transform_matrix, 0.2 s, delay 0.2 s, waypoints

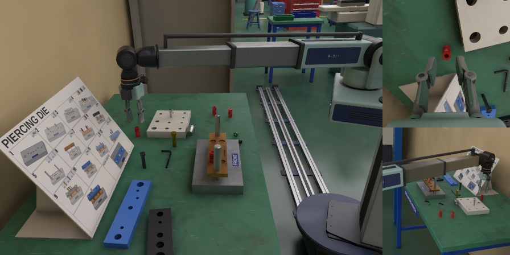R 800 531 75, 0 0 -100, -100 -9 0, 33. Base. Camera 175 1352 556, 39 -80 -46, -91 -42 -4
matrix: 0.091 -0.996 -0.002 0.800 -0.996 -0.091 0.000 0.531 0.000 0.002 -1.000 0.075; gripper: 0.033
base: 0.000 0.000 0.000

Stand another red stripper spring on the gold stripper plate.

matrix: 0.091 -0.996 0.002 0.799 -0.996 -0.091 0.002 0.532 -0.002 -0.003 -1.000 0.038; gripper: 0.029
